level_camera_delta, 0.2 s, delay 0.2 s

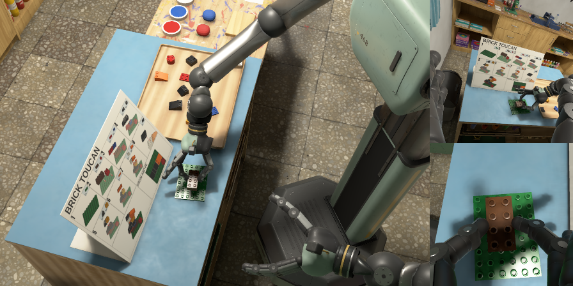R -45 1330 713, -9 78 -62, -99 -3 11, 25, tips 0 -24 144, 23 86 142, 0 19 146, -23 81 144. L 116 900 353, -88 25 41, 35 -26 90, 126, tips 0 76 145, 23 -74 147, 0 -74 147, -23 -74 147. Base. Camera 2166, 2 85 53, 100 -2 0

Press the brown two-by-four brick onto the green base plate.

R500504499500500500485t500518493i500501500m500471487r500500500 L500500501500500500500 B500500500
